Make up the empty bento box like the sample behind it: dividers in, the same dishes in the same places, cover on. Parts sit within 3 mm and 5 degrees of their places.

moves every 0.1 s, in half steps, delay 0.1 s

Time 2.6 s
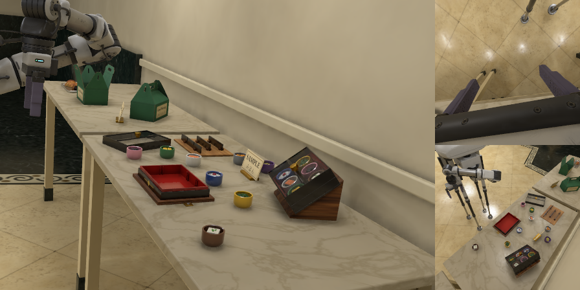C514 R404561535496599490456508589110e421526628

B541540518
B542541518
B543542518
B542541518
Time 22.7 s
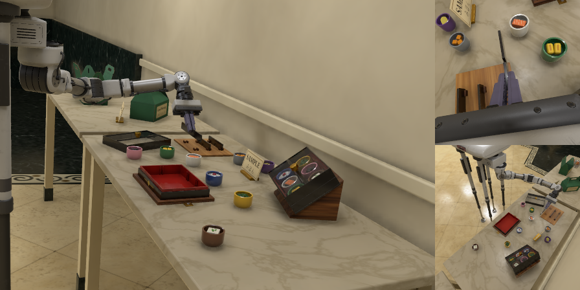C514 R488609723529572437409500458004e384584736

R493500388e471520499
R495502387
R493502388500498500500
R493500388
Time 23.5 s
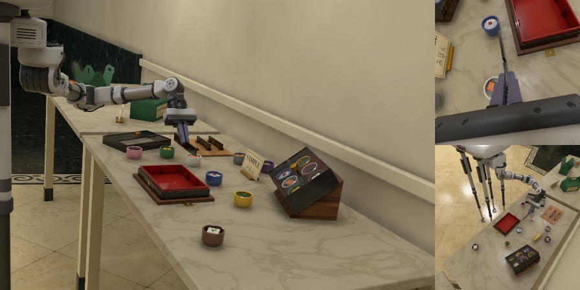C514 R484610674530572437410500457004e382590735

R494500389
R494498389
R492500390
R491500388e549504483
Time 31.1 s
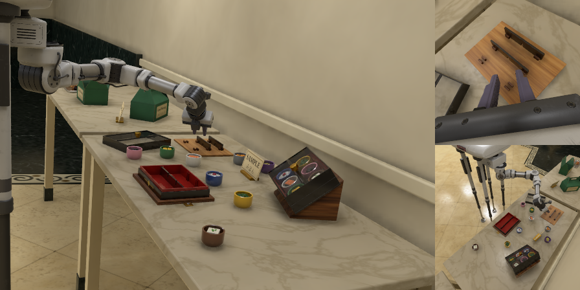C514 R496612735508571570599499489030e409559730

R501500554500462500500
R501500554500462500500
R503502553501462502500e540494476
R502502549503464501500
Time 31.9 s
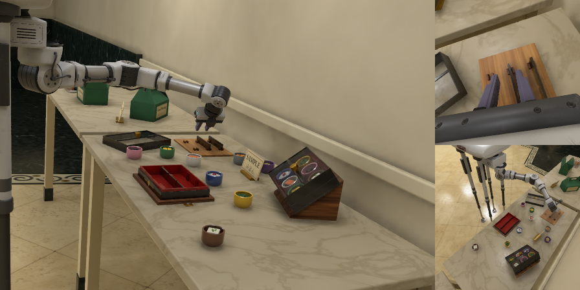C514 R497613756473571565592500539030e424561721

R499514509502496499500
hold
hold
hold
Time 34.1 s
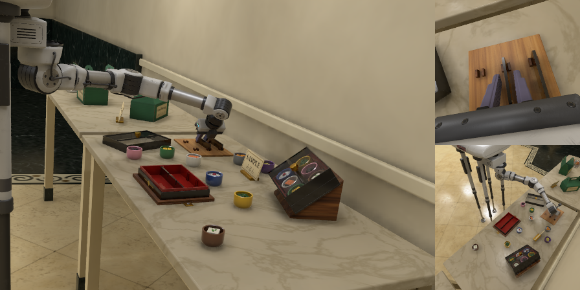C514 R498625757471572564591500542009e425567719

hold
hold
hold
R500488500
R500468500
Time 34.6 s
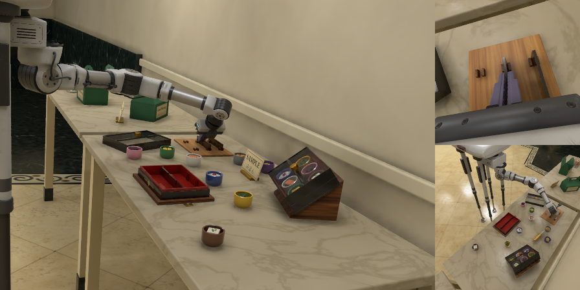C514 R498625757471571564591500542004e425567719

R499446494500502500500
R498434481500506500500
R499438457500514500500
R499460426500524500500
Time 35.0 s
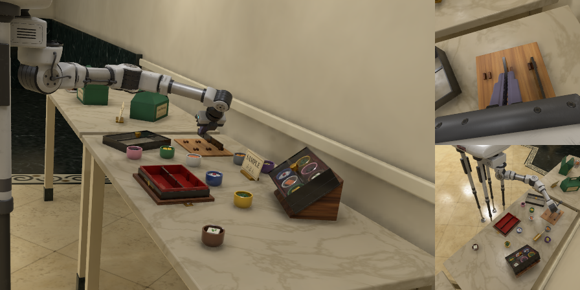C514 R497613754474571565592499538004e422560722

R498484403500532500500
R495496398500534500500
R494500396498532501500e499408492
R496502395499534503500e510388478
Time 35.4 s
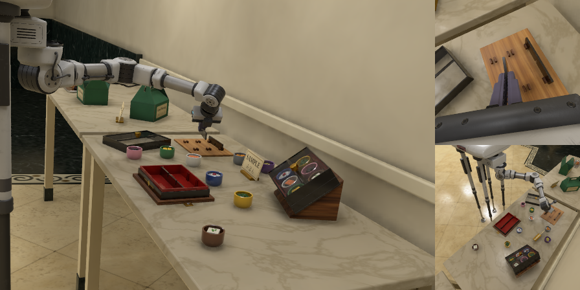C514 R497610734490571569599499515004e419551724

R494498394498534501500e512426477
R496504390498534501500e509468485
R497502392500534500500
R497502392500534500500
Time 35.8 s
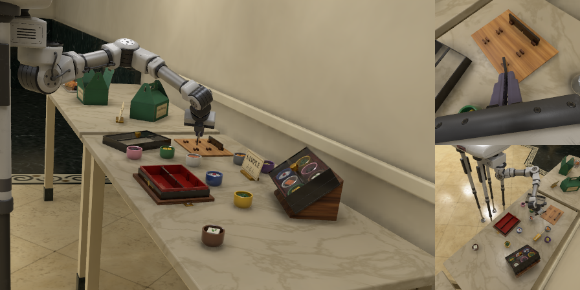C514 R495609710508571570599499490004e421540720

R497500392498534501500
R497500392498534501500
R497500392500534500500
R497500392500534500500
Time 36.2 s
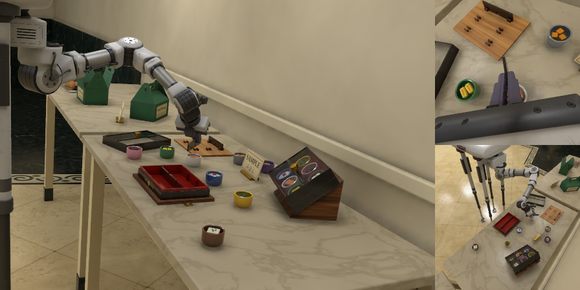C514 R494609687525571565593499464004e426539715

R496500390500534500500
R495500391500534500500
R495500391500534500500
R496500390500534500500
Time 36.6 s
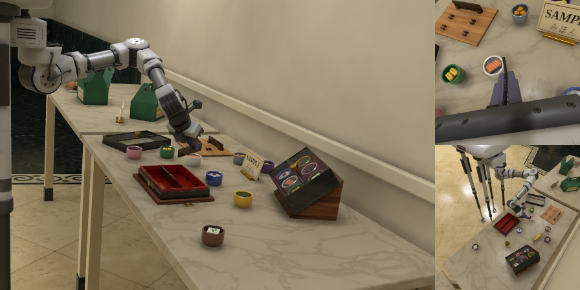C514 R493609663541571557581499442004e434539707

R496500390500534500500
R496500389498536501500
R495502391498534501500
R494504396500532500500e531498445
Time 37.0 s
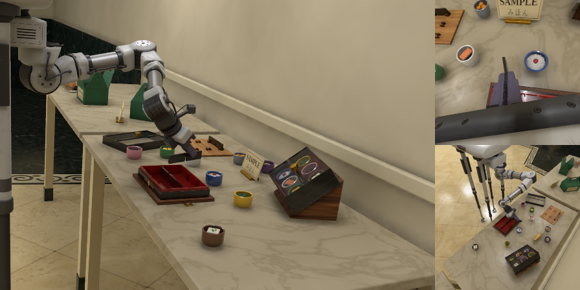C514 R492609639555571544563499423004e442539696

R495506407500530500500
R495508422500524500500
R497514442500518500500
R498520464500512500500
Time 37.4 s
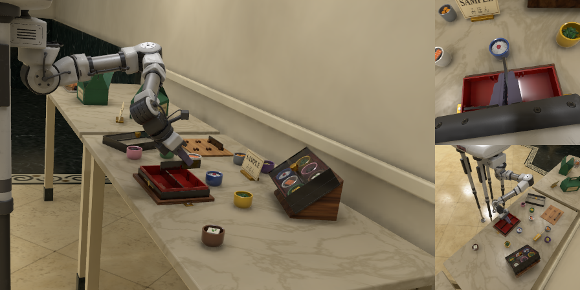C514 R491611620562571533547500412004e447540686

R499516483
R499508494498502501500
hold
hold
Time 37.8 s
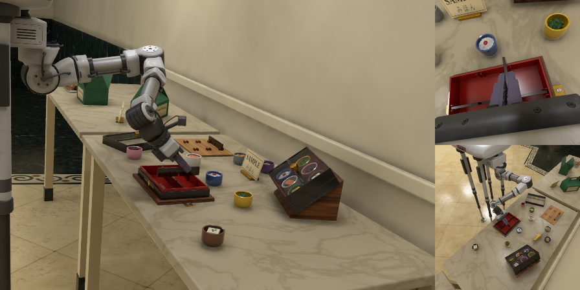C514 R490614616563571530543499410004e448542685

R499504498
R497508497
R497510497
R499510498
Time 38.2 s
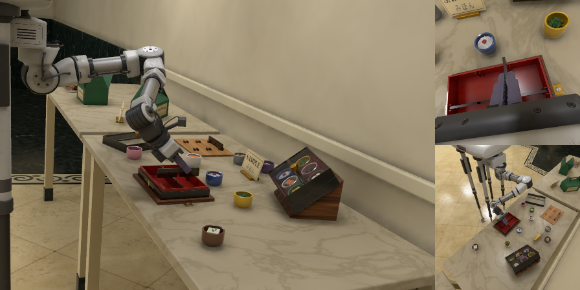C514 R490615616563571530543499410004e448543684

R500514500499500498500
R500522500
R500530500
R500534500
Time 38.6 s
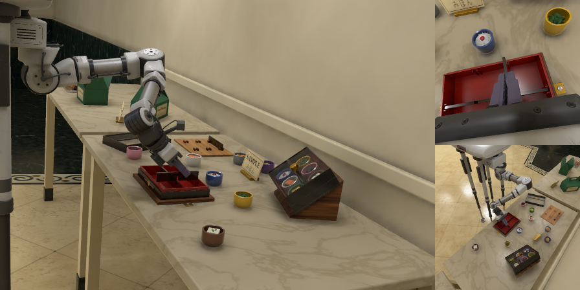C514 R490619616564571529543499410004e449545683

R500530500
R500522500
R500512500
hold
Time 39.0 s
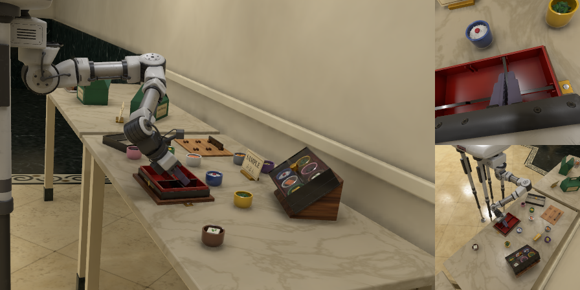C514 R490624616564571530543499410004e449549683

hold
R500502500501500502526
hold
hold
hold
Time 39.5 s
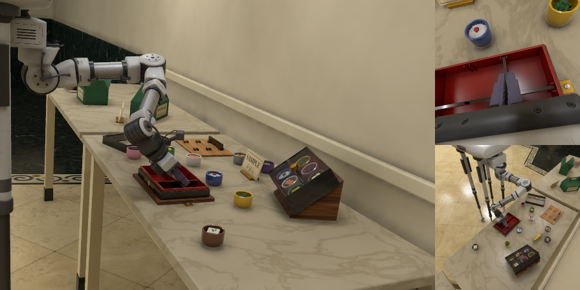C514 R490624616564571530543499410009e450549682

hold
hold
R500488500
R500466500
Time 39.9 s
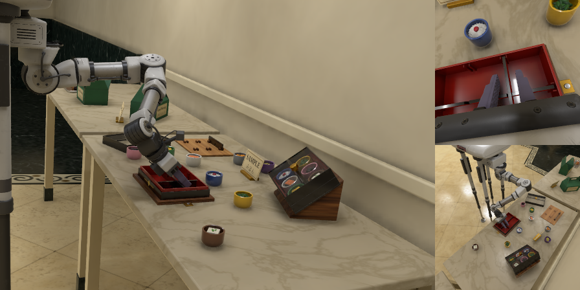C514 R490624616563571530543499410030e449548683

R501448513499496498500
R504440535499490498500e481458528
R510452563500482500500
R515476590501474502500
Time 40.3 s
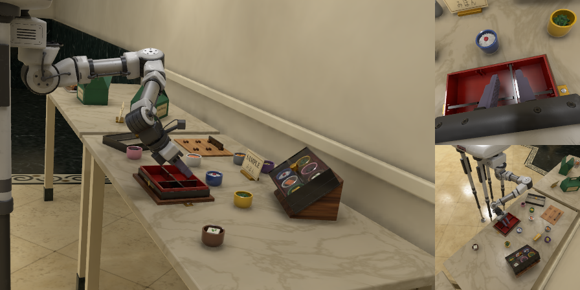C514 R491613621562571533548499412030e446541689

R516494608500468500500
R517500615500466500500
R515500616500466500500
R514500614502466499500
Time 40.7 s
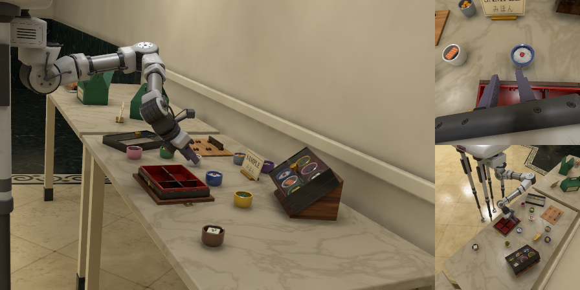C514 R494612644553572546567499426030e438540701

R514500614502466499500
R515500611500466500500
R513500612500466500500
R513500612500466500500
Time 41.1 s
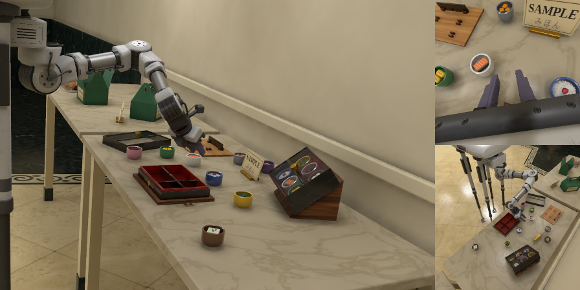C514 R498612669539571558584499445030e431541710

R513500612500466500500e474498526
R515500611500466500500
R514498609502466499500
R512500610501466502500
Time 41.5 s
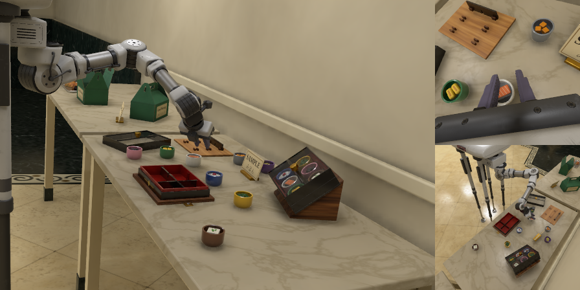C514 R501612693523571566595499468030e426541716

R512500610500468500500
R514498609502468499500
R514500607500466500500
R514500607500466500500
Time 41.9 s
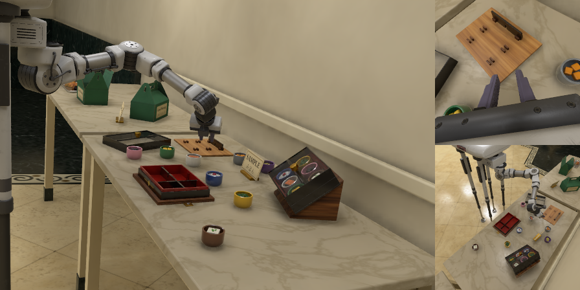C514 R504612717505571570600499493030e425544718

R512500608502468499500
R514500607502468499500
R514500603500468500500
R515500600500468500500
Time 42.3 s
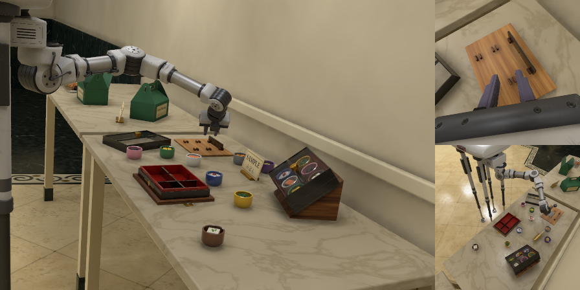C514 R507612741487571569598500519030e428549715

R515504590502472499500
R513508575502478499500
R508514555502484499500
R506520534502490499500
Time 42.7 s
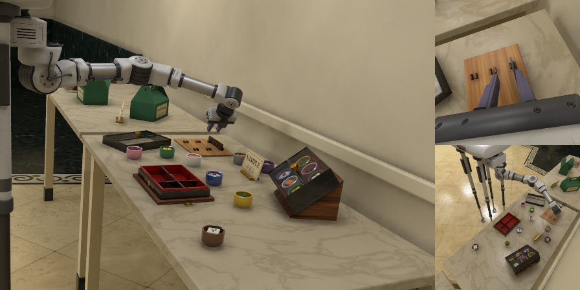C514 R509613759473571565592500538030e438558706

R505518517502496499500
hold
R503500501500500500500
hold
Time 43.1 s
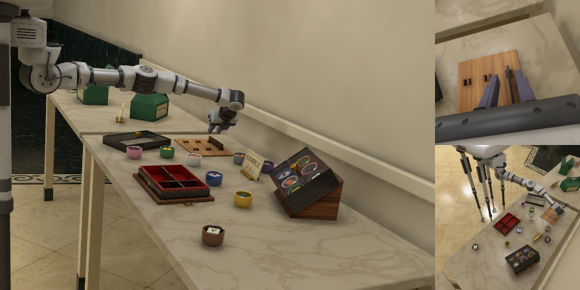C514 R510616763471571564591500541030e440561702

hold
hold
R499508498
R501518497
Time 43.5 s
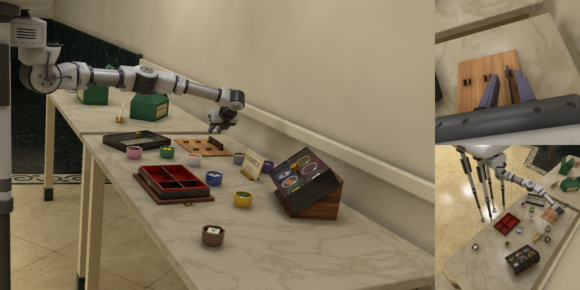C514 R510616763471571564591500542030e440561702

R501526497
R501528497502500499500
R500526500
R500522500
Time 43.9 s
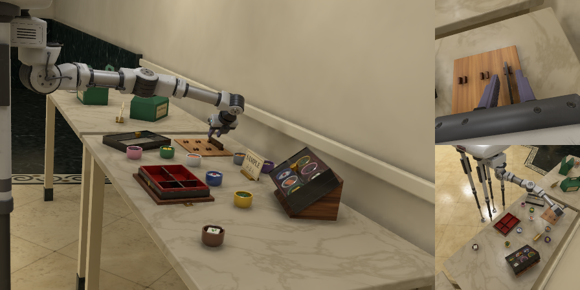C514 R510622762471571564591499542030e441565701

R500516500
R500512500
R500506500
hold
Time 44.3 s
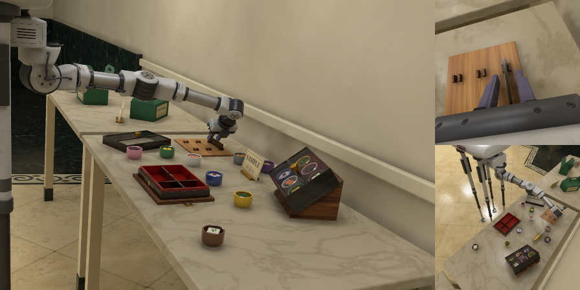C514 R510625762471571564591499541030e441566700

R500500500
hold
R500500500500500500470
hold
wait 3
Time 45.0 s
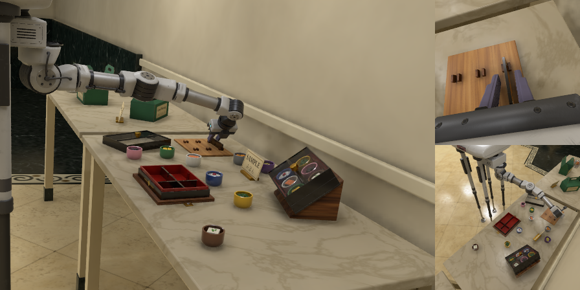C514 R510625762471571565591499541012e441566700

hold
R500496500
R500478500
R499456498
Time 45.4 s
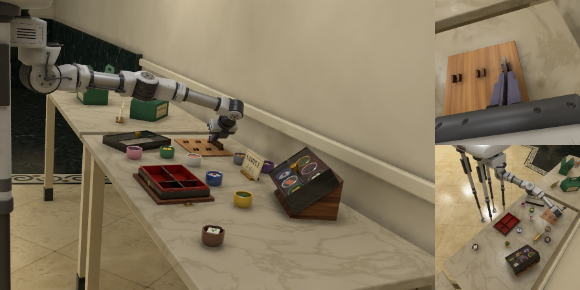C514 R510624762471571565591499541004e441565701

R498438486498506501500
R495432469498512501500
R489450448500518500500
R484476428500524500500
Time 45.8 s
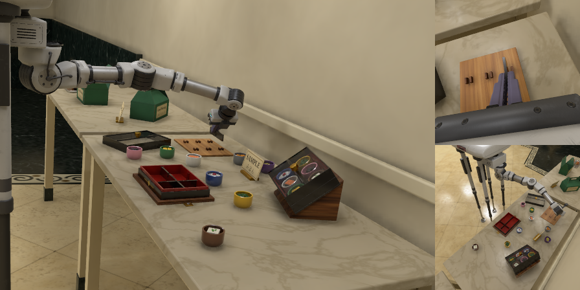C514 R509611758476571566593499536004e433553711

R480492413500530500500
R478498403498534501500
R477502397498536501500
R479502391498536501500
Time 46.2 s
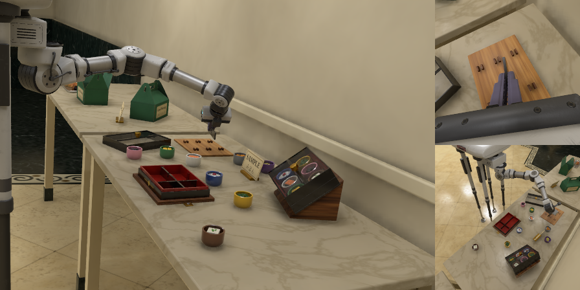C514 R505609739492571570599499513004e423544719

R481502391500536500500
R479502391500538500500
R479502391498538501500
R479502389498536501500
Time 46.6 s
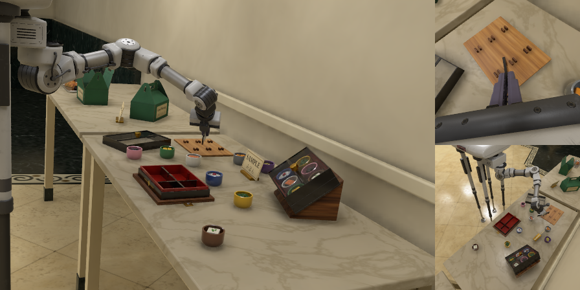C514 R500609715512571570599499484004e420539721

R480502389500538500500
R480502389500538500500
R479500389499536503500
R479500389499536503500
